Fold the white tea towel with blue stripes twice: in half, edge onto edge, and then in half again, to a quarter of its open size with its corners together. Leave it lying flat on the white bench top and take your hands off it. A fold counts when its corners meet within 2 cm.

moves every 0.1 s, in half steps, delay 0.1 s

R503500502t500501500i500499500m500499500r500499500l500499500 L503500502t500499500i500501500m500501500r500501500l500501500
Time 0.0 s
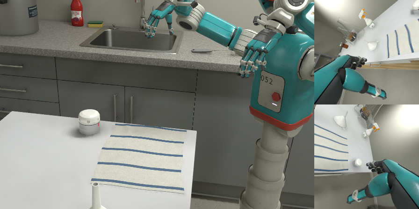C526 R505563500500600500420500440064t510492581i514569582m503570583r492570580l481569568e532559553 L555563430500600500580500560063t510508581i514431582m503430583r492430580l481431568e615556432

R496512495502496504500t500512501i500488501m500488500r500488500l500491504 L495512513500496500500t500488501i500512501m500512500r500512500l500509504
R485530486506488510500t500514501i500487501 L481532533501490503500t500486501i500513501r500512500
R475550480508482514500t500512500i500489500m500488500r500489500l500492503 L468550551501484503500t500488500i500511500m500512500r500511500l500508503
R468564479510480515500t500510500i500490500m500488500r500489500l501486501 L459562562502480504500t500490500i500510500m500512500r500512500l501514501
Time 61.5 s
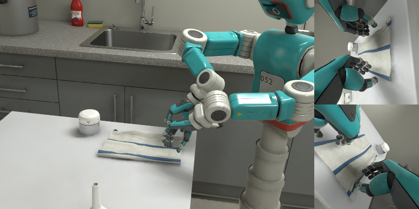C526 R519622465496599490400496504020t510516582i514546583m503546582r492546580l482548572e532575519 L516621441471593476571504430020t510484582i514454583m503454583r492453580l482453572e591585440

R502532504 L505534508
R502528504 L504528505
R503522502 L504522505
R503516502 L505514503
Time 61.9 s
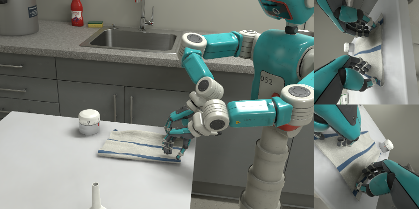C526 R519629465496599490400497504020t510516582i514546583m503546582r492546580l482548572e532579519 L516629441471593476571504429020t510484582i514454583m503454583r492453580l482453572e590589442

R502508501 L505508503
hold
R501504503500498500500m500501501
L503502502t502501500
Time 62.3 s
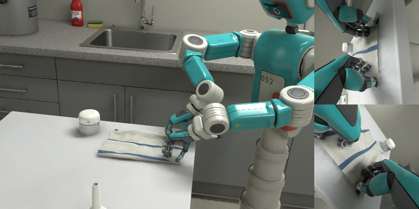C526 R519630465496599489400497504019t510516582i514546583m503546582r492546580l482548572e532579518 L516630442471593476571504429019t508483582i513454583m503454583r492453580l482453572e590590442

hold
Rt500504500i500496500m500496500r500495500l500496500 Lt502495500i501506500m500505500r500505500l500505500
hold
R502504501i500496500m500495500r500495500l500495500 Lt501495500i500506500m500506500r500505500l500505500
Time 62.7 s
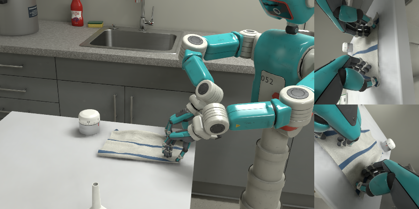C526 R519630465496599489400497503015t510518582i514543583m503543582r492543580l482545572e532579519 L516630442471593476571504429013t509481582i514457583m503458583r492457580l481456572e590590442

Rt499503500i500496500m500496500r500495500l500494500 Lt501495500i500507500m500506500r500505500l500506500
Rt499503500i500496500m500496500r500495500l500494500 Lt501495500i500507500m500506500r500505500l500506500
Rt500504500i500495500m500496500r500495500l500494500 Lt500495500i500508499m500506500r500505500l501506500
Ri500495500m500496500r500494500l500494500 Lt500495500i500509498m500506500r500505500l501506500
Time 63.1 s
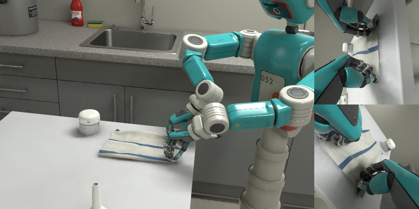C526 R519630465496599489400497503009t510520582i514539583m503539582r492538581l482539573e532579518 L516630442470593476571504429004t510476582i514461584m503464583r492462580l481462572e589590442

Rt500505500i500495500m500496500r500494500l500494499 Lt500495500m500506500r500505500l501506500
Ri500495499m500496500r500494500l501494499 Lt500494500i500503499m500505500r500505500l501505500
R502504501t499500500i500495499m500495500r500495499l501496500 Lt500494499m500504499r500506500
Ri500496499m500498500
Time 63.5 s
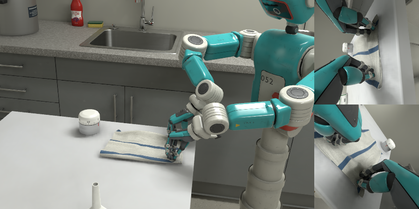C526 R519630465496599489400497503003t510521583i514533583m503536583r491531581l482531572e532579518 L516630442471593476571504429000t510472583i514465583m502469584r492468581l482469573e589590442

Ri500496499m500501500 Lt500492498i500505499m501503498
Rt500508498i500499499m500499499 Lt501487495i500508497m501505497
Rt501513496i499497499m500497499 Lt502482493i499510496m501506497
Rt501518493i499494497m500496498 Lm501506497
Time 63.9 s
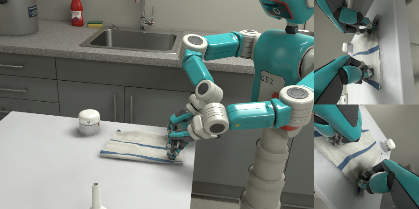C526 R519630465496599489400497503002t510521582i514531582m503535582r491528580l482530572e532579518 L516630442471593476571504429000t510469582i514465583m502471583r492472581l483470572e589590442

Lt502485493i499511496
Rt502516494 Lt503484493i500512496
Rm500497499
hold
hold
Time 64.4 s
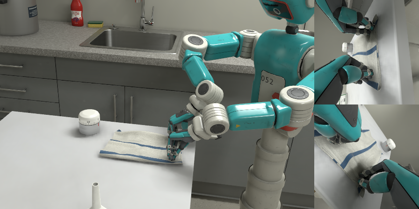C526 R519630465496599489400497503000t510524582i513533583m503533582r491528580l482530572e532579518 L516630442471593476571504429000t510469582i511464583m502472583r492472581l483470572e590590442

hold
R501500503 L503496502
R501494503 L503492502
R502486504 L503484502
R502476504 L505476503
R503468502 L507468504
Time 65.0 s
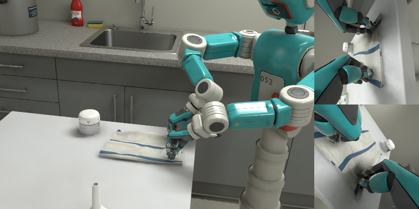C526 R519627465496599490400497503000t510524582i513533583m502533582r491528580l482530572e532578519 L516628441471593476571504429000t510469582i511464583m502472583r492472581l483470572e590588441

R503466502 L506464506e496478500
R502478504 L507476504t500499500i503504499m500499500r500499500
R502492504 L505490503t500501500m500496500r500496500l499497500
Lt500501500l499497500
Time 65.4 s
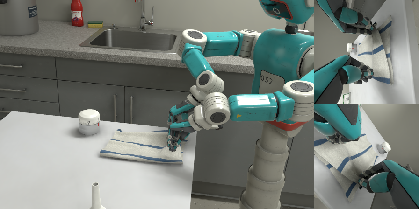C526 R519623465496599490400497503000t510524582i513533583m502533582r491528580l482530572e532575520 L516623441471593476571504429000t510470582i514464584m502470583r492471581l483469573e590585440

Ll499497500
Ll499497499
hold
Lt500495498i499506498m500501499l499498499
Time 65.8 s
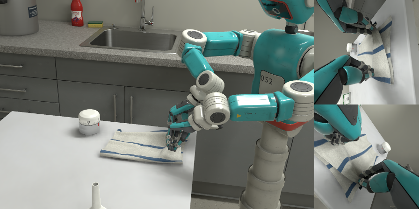C526 R519623465496599490400497503000t510524582i513533583m502533582r491528580l482530572e532575519 L516623441471593476571504429000t510471582i514465583m502469583r492468581l483468572e590585441

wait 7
Li500504498
hold
hold
Lt500495498i499505499
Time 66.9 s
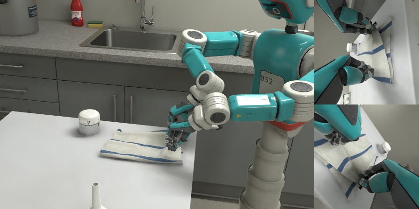C526 R519623465496599490400497503000t510524582i513533583m502533582r491528580l482530572e532575519 L516623441471593476571504429000t510469582i515465583m502469582r492468581l482466572e590585441

R507504504 Lt500498499i499502499m500498500r499498500l500498501
R513508505 Lt500508501i500495501m500491501r499490501l499492501
R517510507 Lt500518501i501486501m500483502r500483501l499487501
R515510509 Lt500519500i501484500m500485501r500487500l500486500
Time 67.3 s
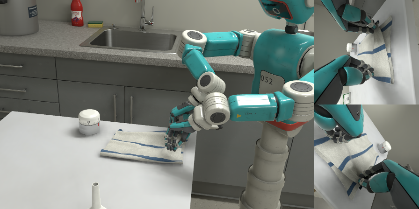C526 R520624465496599489400497503000t510524582i513533583m502533582r491528580l482530572e532576519 L516623441471593476571504429000t510473582i515462584m502464583r491462581l481461573e590585441

R510508506 Li499489499m501489500r501492499
Li498496498r500495499l501494499
Lt500502500i499499499
hold
